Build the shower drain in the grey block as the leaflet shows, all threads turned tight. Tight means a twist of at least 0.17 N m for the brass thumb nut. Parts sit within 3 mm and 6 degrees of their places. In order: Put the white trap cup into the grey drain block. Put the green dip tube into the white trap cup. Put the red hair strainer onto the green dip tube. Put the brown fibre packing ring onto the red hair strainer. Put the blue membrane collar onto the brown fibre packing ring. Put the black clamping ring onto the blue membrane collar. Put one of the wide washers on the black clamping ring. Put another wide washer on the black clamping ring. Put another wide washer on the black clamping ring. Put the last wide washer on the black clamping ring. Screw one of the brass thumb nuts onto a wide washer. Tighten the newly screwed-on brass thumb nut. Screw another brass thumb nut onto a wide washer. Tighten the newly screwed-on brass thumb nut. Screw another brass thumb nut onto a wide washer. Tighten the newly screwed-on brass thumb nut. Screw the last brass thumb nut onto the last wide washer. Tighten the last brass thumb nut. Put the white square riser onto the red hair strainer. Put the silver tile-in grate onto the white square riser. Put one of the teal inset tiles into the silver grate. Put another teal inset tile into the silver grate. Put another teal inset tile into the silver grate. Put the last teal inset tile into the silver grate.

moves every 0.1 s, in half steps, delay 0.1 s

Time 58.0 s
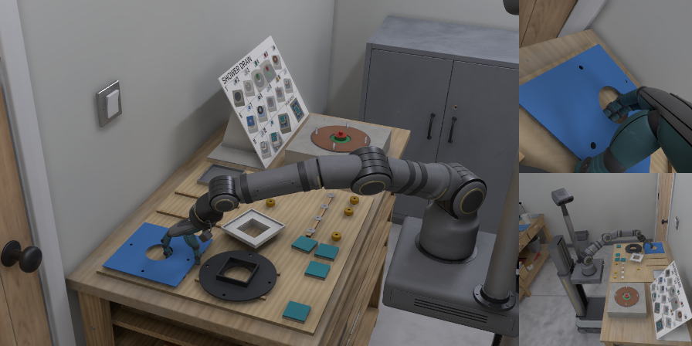C530 R459732548502600499407503537062t513502605i518575605m504577605e561671546

Ri500496500m500496500
Ri500495500
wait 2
R502496501
R502492501
R501488503
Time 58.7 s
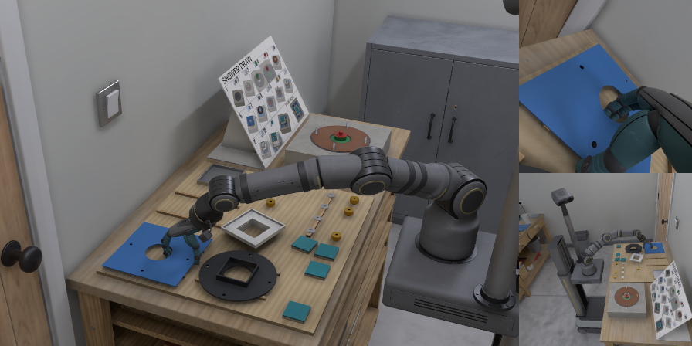C530 R459731548503600498407503537060t513503604i518575605m504576605e561671546

R499482502
R499478502
R501476503
R501482503
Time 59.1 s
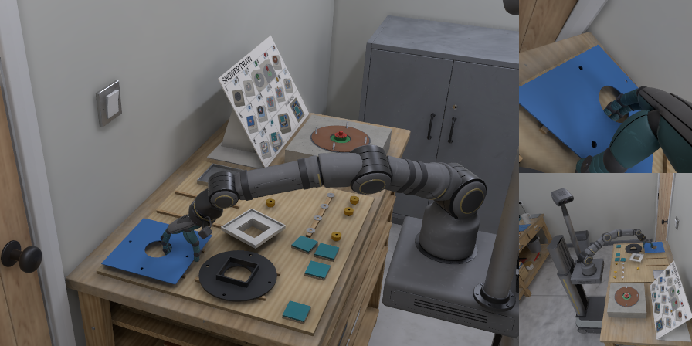C530 R459729548503600498407503537060t513503604i518575605m504576605e561671547

R501488503
hold
hold
hold
R503488503
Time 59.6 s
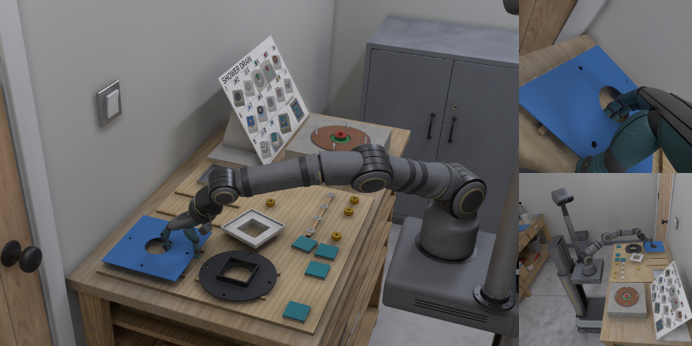C530 R459727548503600498407503537060t513503604i518575605m504576605e561670547

R508478506500502500500
R523470517500506500500e521468487
R539468530500510500500
R562466547500516500500
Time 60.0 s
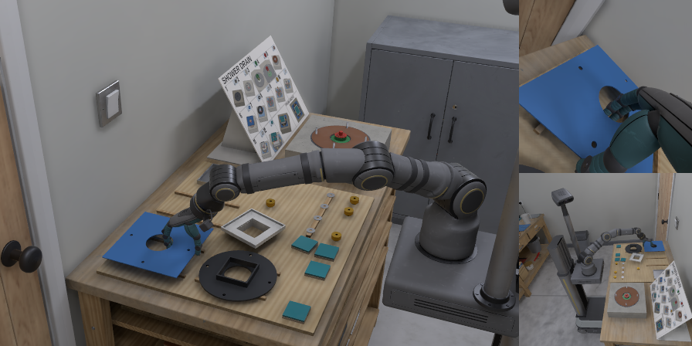C530 R460725549503600498408503538060t513503604i518575605m504576605e562668547

R580466561500520500500
R595468572500526500500
R604468578500530500500
R607470579500534500500
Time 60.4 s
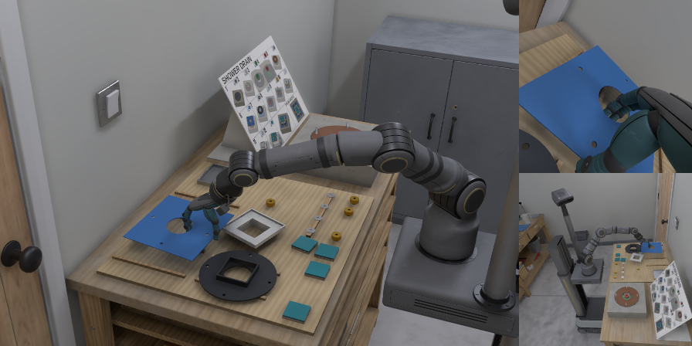C530 R472719558502600498412503548060t513503604i518575605m504576605e572654544

R608470582500536500500
R607470584500538500500
R604470587500538500500
R600472591500540500500
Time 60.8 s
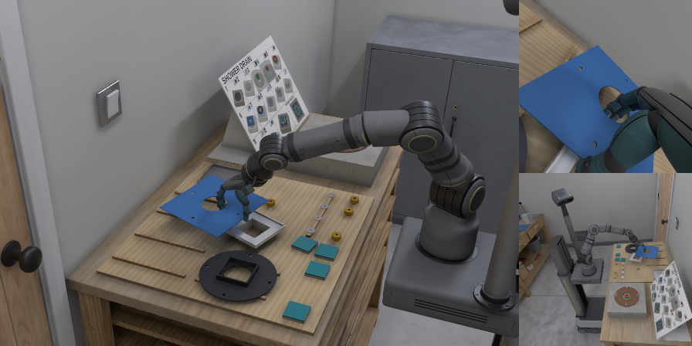C530 R491714572501600497424502565060t513503604i518575605m504576605e586643545

R598472595500542500500e556468511
R595472598501544498500
R591472601501544498500
R588472604500544500500
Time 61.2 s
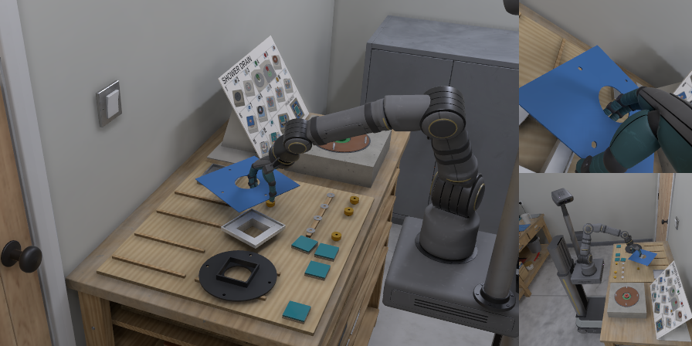C530 R507709588500600496442503581060t513503604i518575605m504576605e596637547

R586474607502544501500
R584474608502544501500
R581474609502544501500
R578474612500544500500
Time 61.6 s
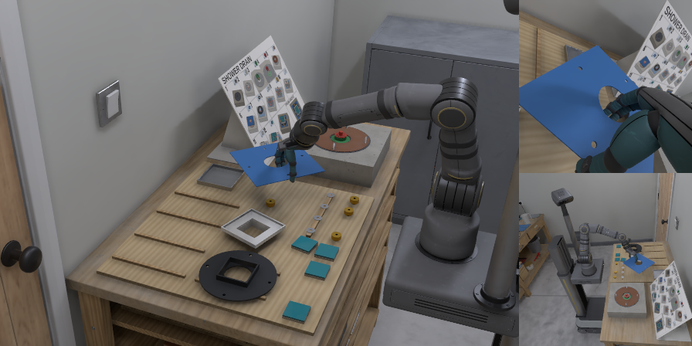C530 R522705606498600496465503594060t513503604i518575605m504576605e602633551

R575474613500544500500
R572474614502542501500
R572476614502542501500
R572476614502540501500
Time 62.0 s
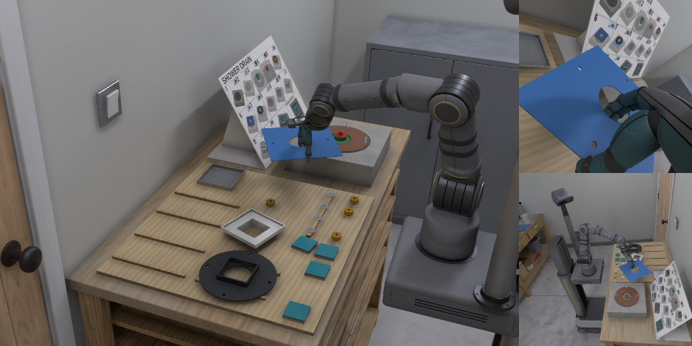C530 R535701625497600497491503600060t513503604i518575605m504576605e602633554

R572478614502538501500
R569480611503534499500
R566484605501532498500
R557492595500528500500
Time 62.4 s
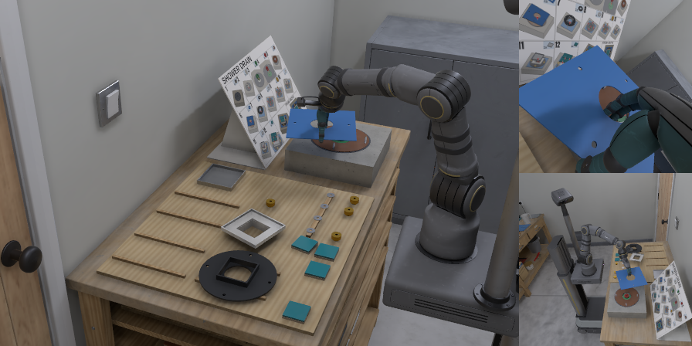C530 R546697643496600498511503599060t513503604i518575605m504576605e597633560

R549504582502524501500
R541522566502518501500
R532538551502516501500
R522554536500514500500
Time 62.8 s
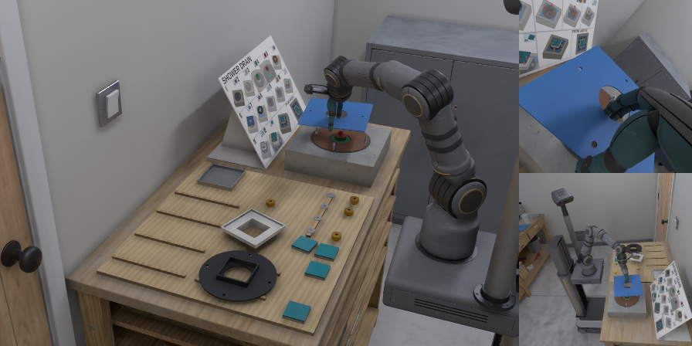C530 R556697660495600499528503596060t513503604i518575605m504576605e591636566

R513562521500514500500t501508500
R507558509
R503546503502506501500
R500528500
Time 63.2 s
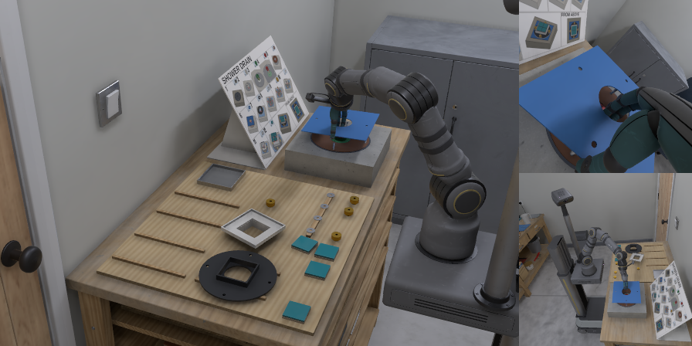C530 R559706664495600499535503593060t513503604i518575605m504576605e584639570

hold
hold
hold
hold
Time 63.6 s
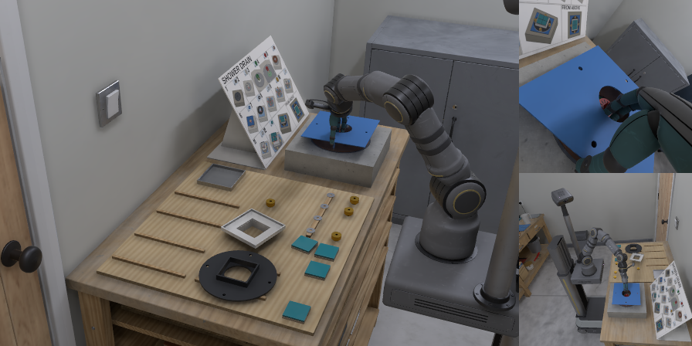C530 R559711664495600499537502593060t513503604i518575605m504576605e583640570

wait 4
R500508500
R500514500501498503500
R500514500
R500510500
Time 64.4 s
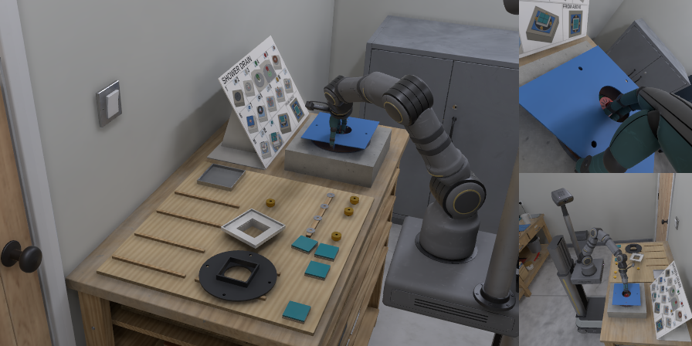C530 R559712664494600500536502593060t513503604i518575605m504576605e582640570

R499506502
R499506502
R500506500
R500506500
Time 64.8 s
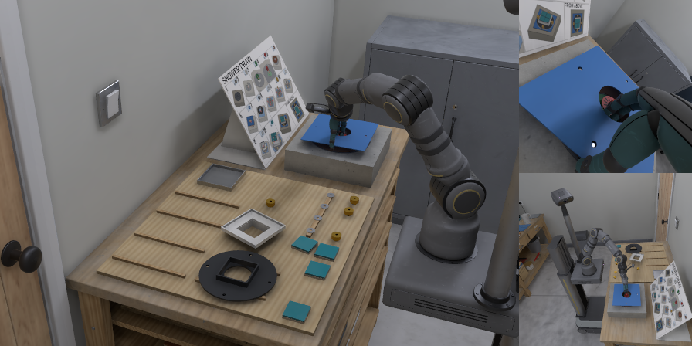C530 R559713664494600500536502593060t513503604i518575605m504576605e582640570

hold
hold
hold
R501506503
R501510503
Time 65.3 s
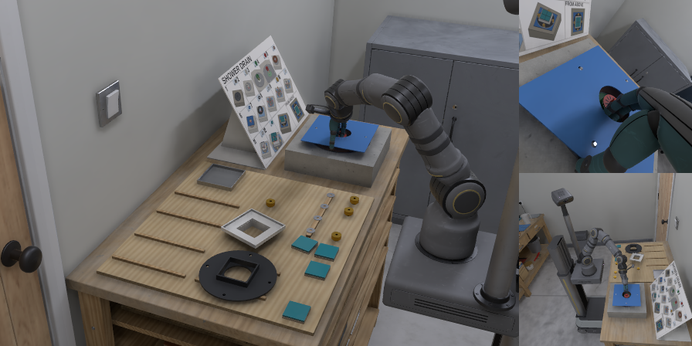C530 R559714664494600500536503593060t513503604i518575605m504576605e582641570

R502512501
R500510500
hold
hold
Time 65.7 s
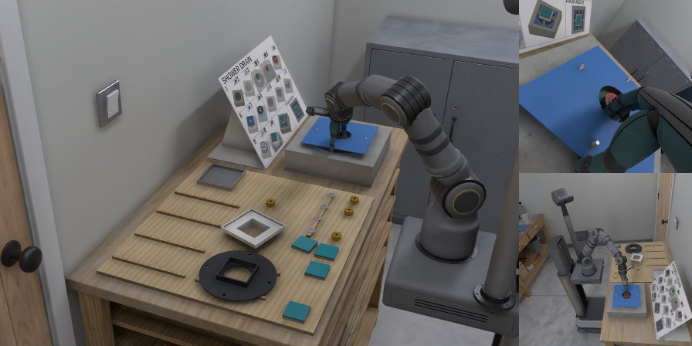C530 R559716664494600500536502593060t513503604i518575605m504576605e581641570

Rt499508500
hold
hold
R500500500t500504500i500498500m500498500
Rt501500500i500500501m500499500
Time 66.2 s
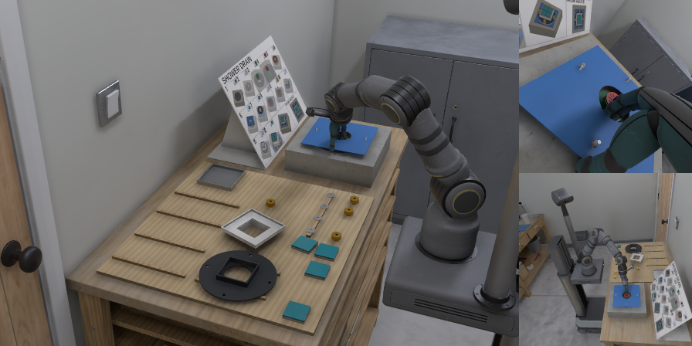C530 R559716664494600500536503593060t513503604i518575605m504576605e581641570

R499500497t501499500i500501500m500501500
Rt500499500i500502500m500502500
Rt500498500i500502500m500503500
hold
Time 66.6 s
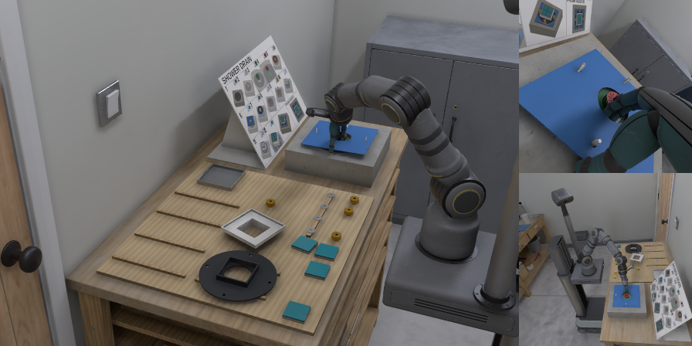C530 R559717664494600500536502593063t513502604i517577605m504577605e581641570

Ri500501500m500501500
Rm500499500
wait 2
R498490499t500501500
R499480497
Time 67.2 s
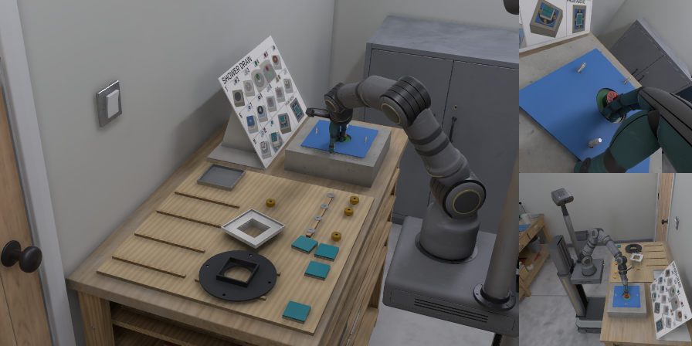C530 R559716664494600500536502593066t513500604i518578605m504578605e581641570

R499468497
R500462500
R499458502
R499458502
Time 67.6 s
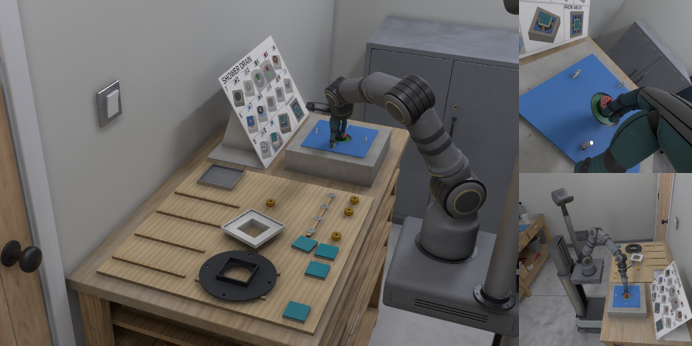C530 R559711663494600500536502593065t513501604i518578605m504578605e583640569

R500460500
R500466500
hold
R499490502
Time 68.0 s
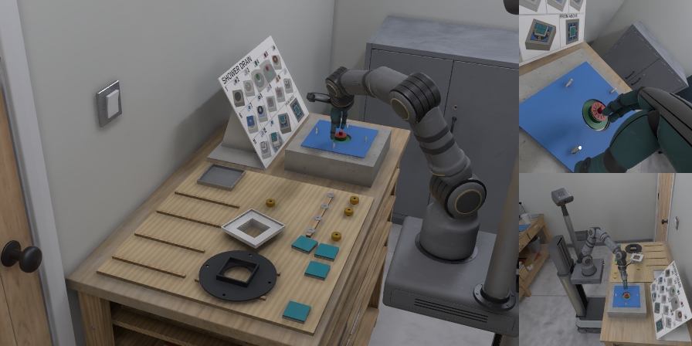C530 R559705663494600500536502593065t513501604i518578605m504578605e586638568

hold
hold
R500500500
B499499500
B495492500
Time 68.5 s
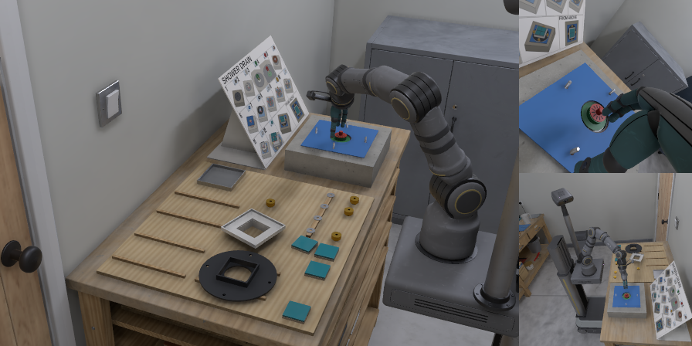C530 R559704664494600500536502593065t513501604i518578605m504578605e586638568

B488479499
B482468498
B480465498
B484472498
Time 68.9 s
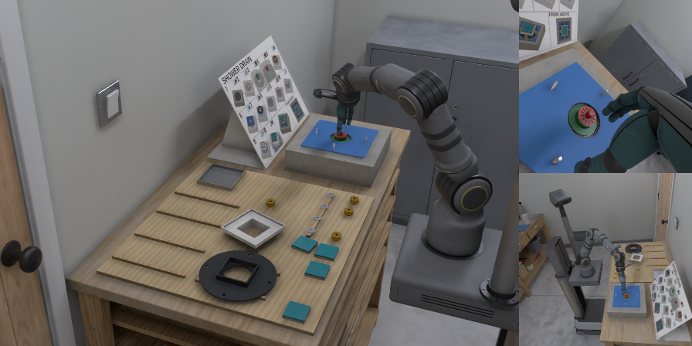C530 R566704669494600500536502593065t513501604i518578605m504578605e593638574

B491485499
hold
hold
hold
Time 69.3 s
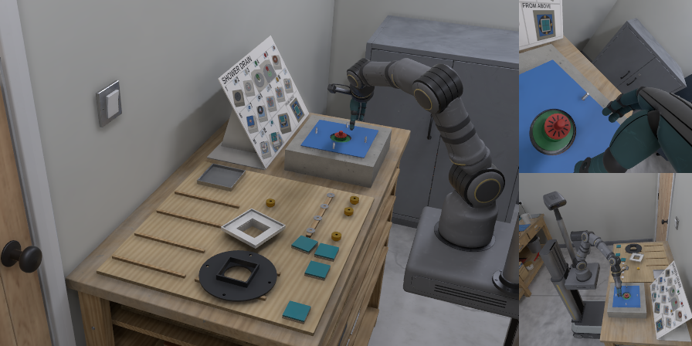C530 R574704676493600500537503593065t513501604i518578605m504578605e600638580

hold
hold
hold
R492502488500498500500t499499500i500501500m500501500
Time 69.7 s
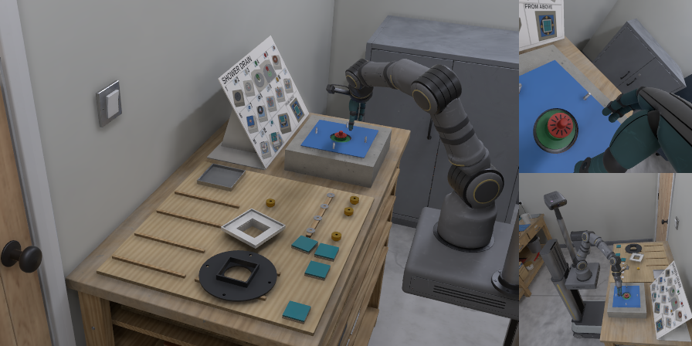C530 R574704675494600500537502593065t513501604i518578605m504578605e600638580

R482502471500494500500t499493500i500506500m500507500
R465504444500488500500t500490500i500508500m500511500
R451508420500482500500i500508499
R440510400501476498500
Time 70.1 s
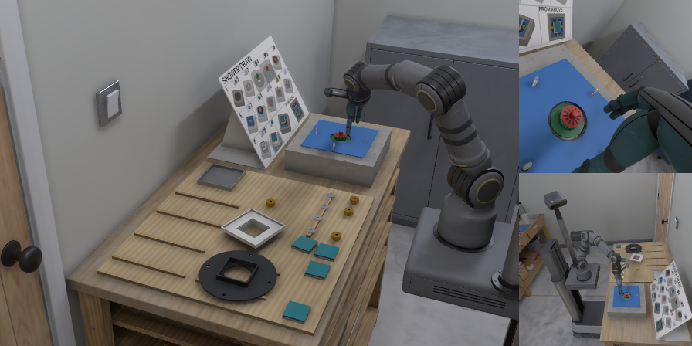C530 R570704669494600500532502595081t512493604i518585605m504586606e601637577

R435512392499470497500
R433512387499468497500t500499500
R431512386499466497500
R431512386500464500500
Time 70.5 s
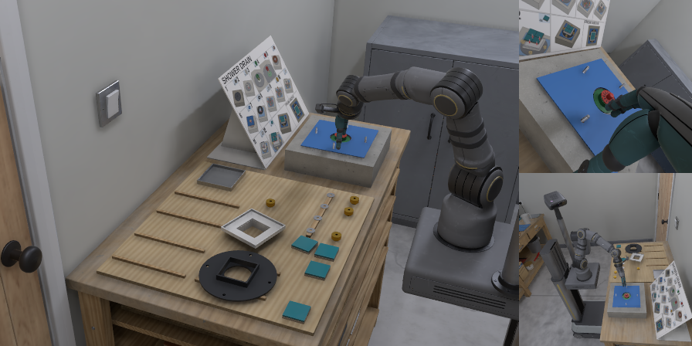C530 R559706650495600499516502599081t513490604i518588604m504589606e608635568

R431510386500462500500
R431510386498460499500
R431512386499458497500
R431512386499458497500
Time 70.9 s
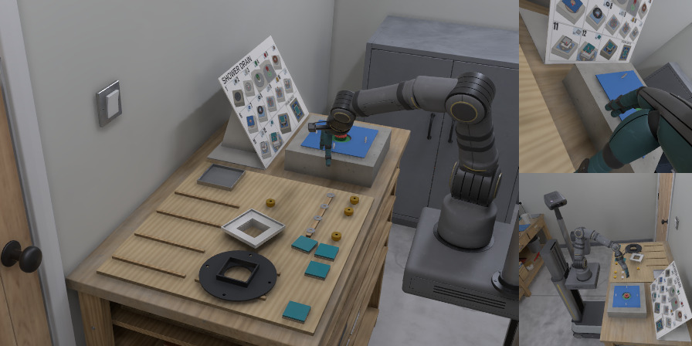C530 R547708630496600498493501600081t513490603i518588605m504589606e613635561

R431512386501456498500
R431510386500456500500
R431510386500456500500
R431510386500456500500
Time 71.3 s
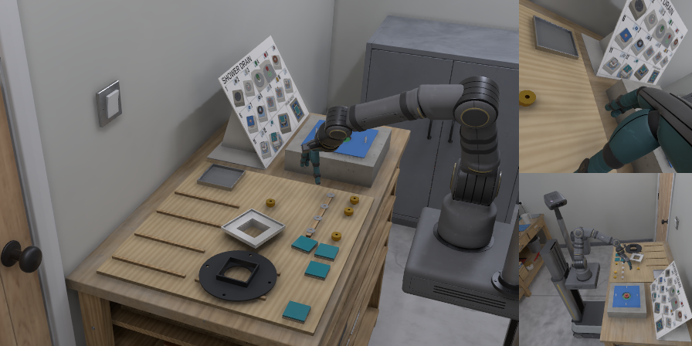C530 R536710609497600498467501594081t513490603i518588605m504589606e615635557

R431512388501456498500
R431512388501456498500
R432512388501458498500
R431510386500458500500
